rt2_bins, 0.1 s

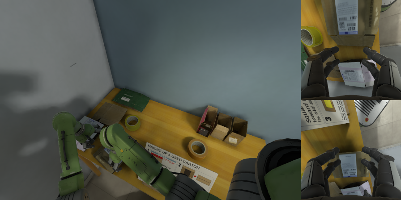R 387 51 123, 0 0 -100, -56 83 -1, 55, tips 18 -36 147, 18 36 147, -18 36 147, -18 -36 147. L 544 185 123, 15 -24 -96, -53 80 -28, 60, tips 18 38 146, 18 -38 147, -18 -38 147, -18 38 147. Base. Camera 110 -18 833, 66 -17 -73, -25 -97 0

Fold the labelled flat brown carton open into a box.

0 128 128 128 128 128 128 142 128 128 128 128 128 128 128 128 128 128 128 128 137 126 128 141 136 128 134 128 128 128 128 128 128 128 128 128 128 128 128 128 128 128
